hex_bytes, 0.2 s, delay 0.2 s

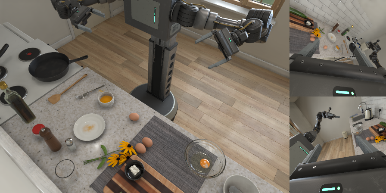R -241 551 932, 88 7 -47, -47 19 -86, 110. L 255 527 661, -89 34 -29, -43 -48 77, 110. Camera 959, 1 77 63, 100 -1 0

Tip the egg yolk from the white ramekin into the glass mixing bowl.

8008008008008008000008137BCA7D81272479B000
